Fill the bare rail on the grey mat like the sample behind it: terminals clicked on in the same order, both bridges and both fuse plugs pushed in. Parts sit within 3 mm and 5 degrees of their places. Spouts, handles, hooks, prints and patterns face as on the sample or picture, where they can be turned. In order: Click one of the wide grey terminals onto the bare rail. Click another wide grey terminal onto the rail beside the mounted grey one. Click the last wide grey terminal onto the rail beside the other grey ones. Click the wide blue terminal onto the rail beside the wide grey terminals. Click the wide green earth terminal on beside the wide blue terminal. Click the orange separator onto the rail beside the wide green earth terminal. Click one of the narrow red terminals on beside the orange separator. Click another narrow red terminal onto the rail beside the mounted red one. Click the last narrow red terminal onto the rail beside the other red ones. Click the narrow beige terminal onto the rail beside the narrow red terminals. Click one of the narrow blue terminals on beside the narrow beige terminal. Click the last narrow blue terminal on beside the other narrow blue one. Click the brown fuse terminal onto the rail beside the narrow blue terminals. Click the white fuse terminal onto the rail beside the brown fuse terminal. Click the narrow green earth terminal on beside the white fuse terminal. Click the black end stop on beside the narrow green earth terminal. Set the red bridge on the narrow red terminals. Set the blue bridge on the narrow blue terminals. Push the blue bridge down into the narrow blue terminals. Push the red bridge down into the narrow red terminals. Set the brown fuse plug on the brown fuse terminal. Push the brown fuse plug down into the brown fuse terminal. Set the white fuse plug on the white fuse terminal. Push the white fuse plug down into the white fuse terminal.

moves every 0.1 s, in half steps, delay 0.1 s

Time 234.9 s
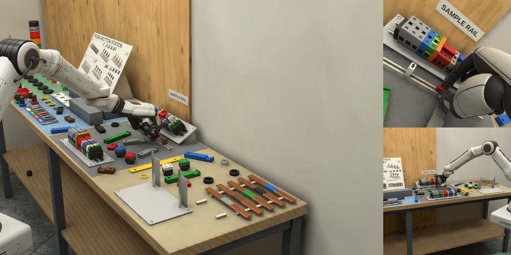C520 R460681721527595514584469544000t529575670i530599681m509561605r486557594l470556585e376579613

R498482498
R495466497
R490442494
R483428488
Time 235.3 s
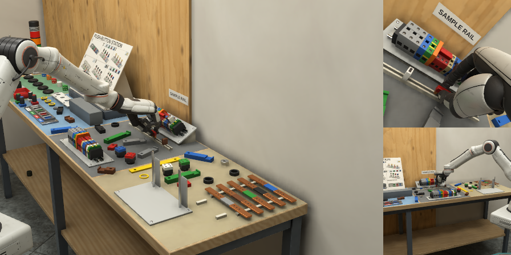C520 R459675721527595515584469544000t529574671i530599681m509561605r486557594l470556585e374576610

R467418481502498498500
R448422471
R430438463500498498500
R418460457500496498500
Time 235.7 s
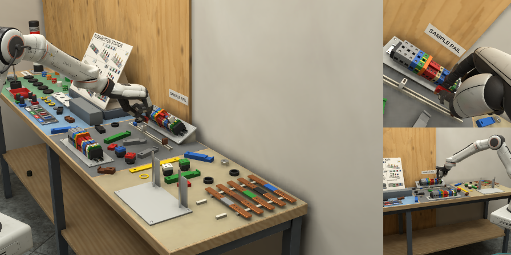C520 R446658714529594516583467545000t529574671i530599681m509561605r486557594l470556585e367566600

R410480455500496498500
R407492453500496498500
R407500453500496498500
R407502451
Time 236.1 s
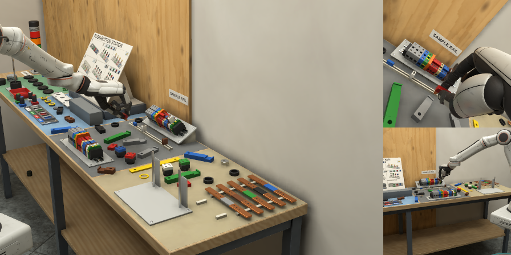C520 R429656706531593518581464547000t529574671i530599681m509561605r486557594l470556585e357559588

R405502452500496500500
R407506451500496500500
R412514454
R418522457498498500500
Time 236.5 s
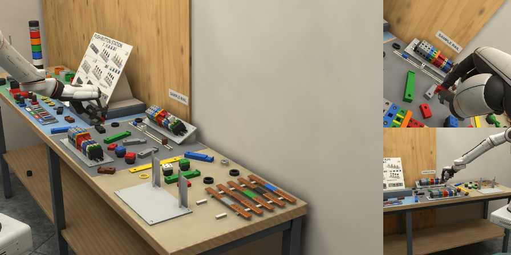C520 R409657697532592520579462548000t529574671i530599681m509561605r486557594l470556585e351555578

R439532467498498500500
R460540478498498500500
R481538490
R495530495
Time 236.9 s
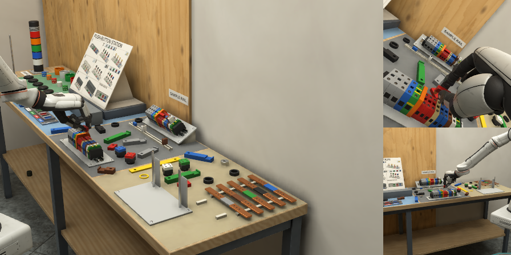C520 R399664692533592520578461549000t529574671i530599681m509561605r486557594l470556585e349555578

R502516498
hold
hold
hold
R500498502497504505500
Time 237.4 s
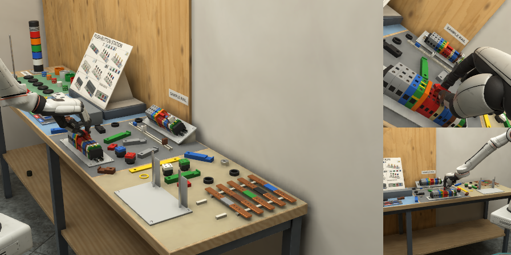C520 R399667692532593520578462550000t529574671i530599681m509561605r486557594l470556585e349555579

R499498506496508509500
R500498508494512512500
R500498508492512512500
R500500508494508510500
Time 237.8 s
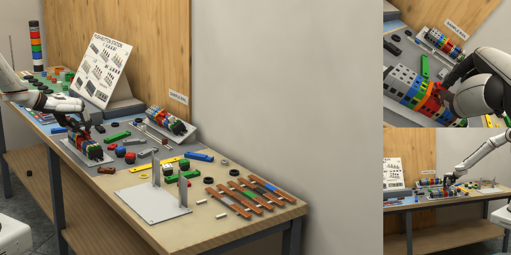C520 R399667693527595515584469545000t529574671i530599681m509561605r486557594l470556585e349556582

R499504504
R500506500
R500506498
R500506498
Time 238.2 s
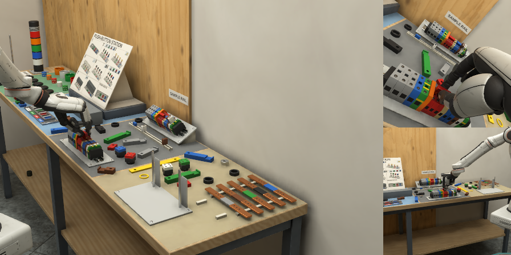C520 R398668694524596512586473544000t529574671i530599681m509561605r486557594l470556585e349556584

R500508498
R502508498
R502510498
R502510498
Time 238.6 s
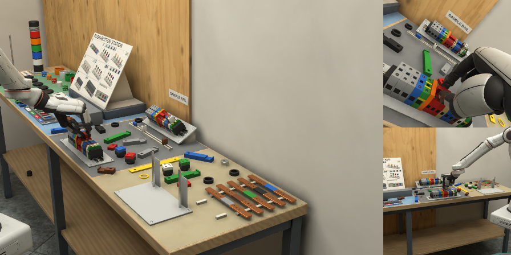C520 R398669694525596513586472544000t529575671i530599681m509561605r486557594l470556585e349557584

hold
hold
hold
R500502498t501500499i500495499
R500498498t500499500i500499500
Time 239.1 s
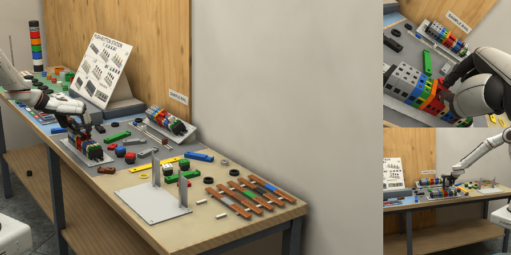C520 R398670694525596513586472543000t529574671i530599681m509561605r486557594l470556585e349557585

R500496498i500501500
R500494498t500499500i500501500
R502480498t500498500i500502499
R502464500t500497500i501502499
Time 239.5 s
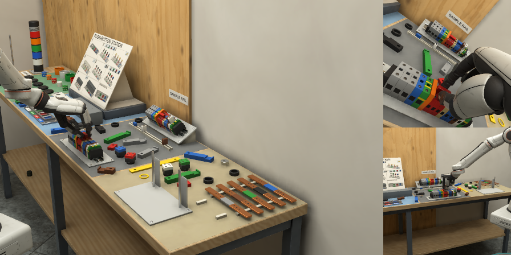C520 R398668694525596512586473544000t529573671i530601681m509561605r486557594l470556585e349556584

R509444510t497481504i497505499
R516434527t495468505i494507498
R530438553t494464505i494510499
R543456572t496471503i495509499
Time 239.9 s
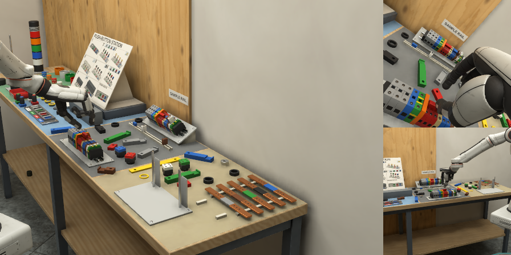C520 R402656700524596512586473544020t524544675i525609679m509561605r486557594l470556585e350556583

R552476585502502498500t498482501i497504499
R553488590t499491500i498499499
R553496590503500497500i498496500
R553498590i499496500
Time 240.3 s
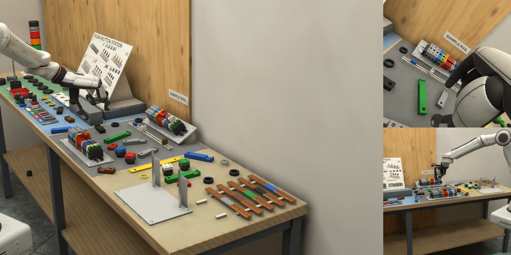C520 R413652720525596511586473543039t522526676i522612678m509561605r486557594l470556585e354563599

R553500588503500497500i499496500
R553502588505500497500
R553512588i500499500
R552522585505500497500
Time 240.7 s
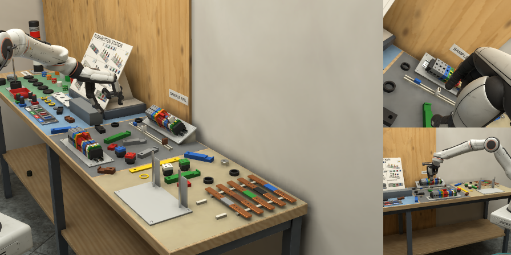C520 R424653739525596512586472543037t522526676i521608678m509561605r486557594l470556585e360576615

R547540573
R542556558505500495500
R531562538t500499500
R519558520
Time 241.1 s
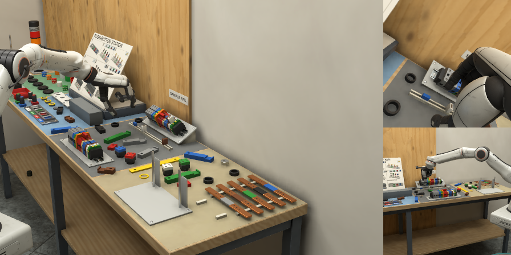C520 R433664753527595512586470542038t522526676i521608678m509561605r486557594l470556585e365592628

R512544508
R506530501
R502514498
hold
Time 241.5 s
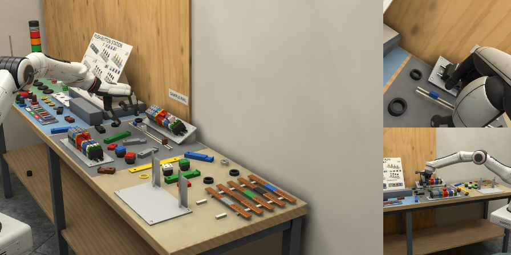C520 R435671754528595514585469542038t522525676i521608678m509561605r486557594l470556585e366595630

hold
hold
Rt504513501i504503500
Rt503517500
Rt503517500i504503500
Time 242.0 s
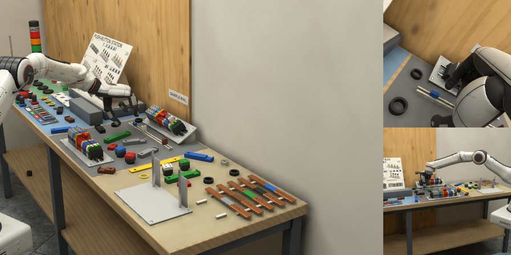C520 R435672754528595514585469542033t523531677i523609678m509561605r486557594l470556585e366595630

R502498498t502519498i504501500
Rt502519497i504500500
Rt503519496i504500500
Rt503518495i502500500
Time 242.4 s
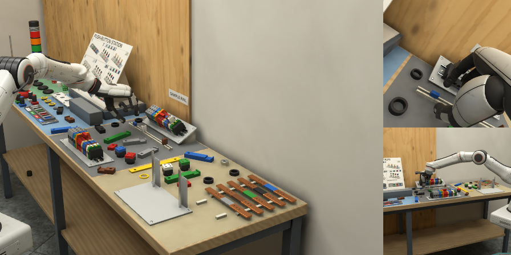C520 R435672754528595514585469542007t527558674i529611678m509561605r486557594l470556585e366595630

Rt503516495
Rt502511497
hold
hold
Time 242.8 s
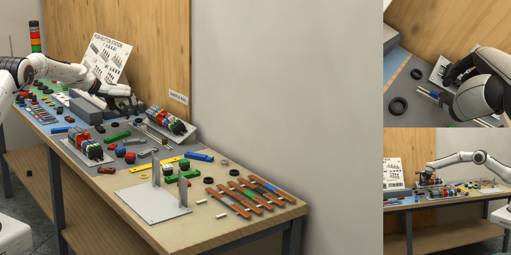C520 R435672754528595514585469542000t529573670i530611678m509561605r486557594l470556585e366595630

hold
R507506503
R514518507
R518530508
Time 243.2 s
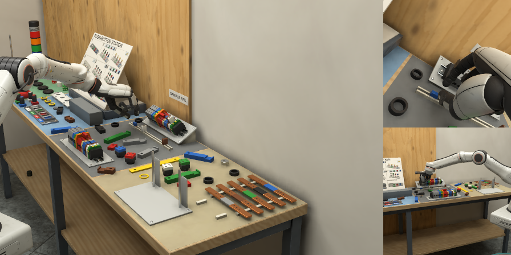C520 R436673755528595514585469542000t530574670i530611678m509561605r486557594l470556585e367598631

R514532507
R509530502
R504522499
R502510498500498500500
